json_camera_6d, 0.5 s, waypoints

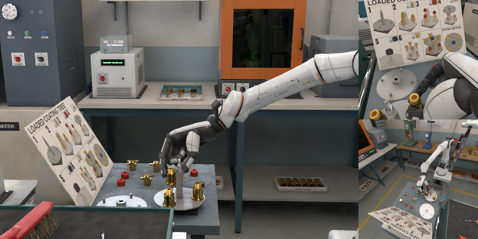R -22 163 1328, -31 89 -32, -86 -12 49, 11, tips 23 44 176, 23 88 178, 9 64 89, -15 61 80, -31 60 72. Base. Camera 588, 0 -97 -26
{"arm": {"position": [-0.022, 0.163, 1.328], "rotation": [-0.401, -0.432, -0.808, -0.861, -0.122, 0.493], "gripper": 0.011, "thumb": [0.023, 0.044, 0.176], "index": [0.023, 0.088, 0.178], "middle": [0.009, 0.064, 0.089], "ring": [-0.015, 0.061, 0.080], "little": [-0.031, 0.060, 0.072]}, "base": [0.000, 0.000, 0.000]}

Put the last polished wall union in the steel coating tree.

{"arm": {"position": [-0.020, 0.170, 1.332], "rotation": [-0.404, -0.432, -0.807, -0.860, -0.122, 0.495], "gripper": 0.000, "thumb": [0.026, 0.068, 0.169], "index": [0.026, 0.066, 0.169], "middle": [0.009, 0.064, 0.090], "ring": [-0.014, 0.061, 0.080], "little": [-0.030, 0.060, 0.072]}, "base": [0.000, 0.000, 0.000]}
